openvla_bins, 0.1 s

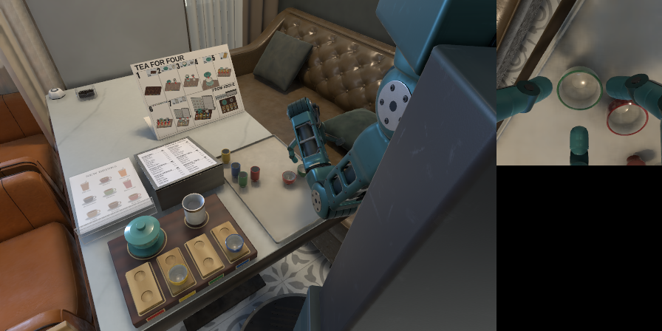R 200 -12 972, -1 73 69, -79 41 -45, 55, tips 0 -36 152, 31 18 152, -31 18 152. Base. Camera 726, 2 -72 -69

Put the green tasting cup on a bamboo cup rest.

128 134 134 128 128 128 94 128 128 128 128 128 128 128 128 128 128 128 128
